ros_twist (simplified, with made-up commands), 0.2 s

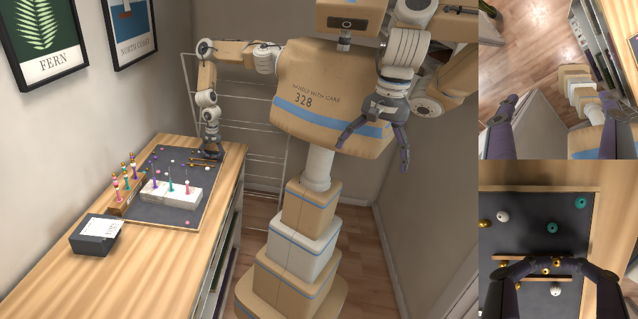R 115 -488 27, 1 0 -100, -49 87 -1, 11, tips 0 -17 130, 0 11 129. L 333 236 457, 0 0 -100, 0 -100 0, 126, tips 0 75 146, 0 -74 147. Base. Camera 978 363 806, -66 -52 -54, -64 77 4

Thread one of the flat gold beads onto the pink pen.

right_twist: {linear: {x: 0.156, y: 0.134, z: 0.108}, angular: {x: 0.01, y: 0.00, z: -0.54}}
right_gripper: {position: 0.000}
right_thumb: {thumb_x: 0.000, thumb_y: 0.006, thumb_z: 0.000}
right_index: {index_x: 0.000, index_y: -0.007, index_z: 0.000}
left_twist: {linear: {x: -0.003, y: 0.002, z: 0.000}, angular: {x: 0.00, y: 0.00, z: 0.00}}
left_gripper: {position: 0.126}
left_thumb: {thumb_x: 0.000, thumb_y: 0.000, thumb_z: 0.000}
left_index: {index_x: 0.000, index_y: 0.000, index_z: 0.000}
cmd_vel: {linear: {x: 0.000, y: 0.000}, angular: {z: 0.00}}
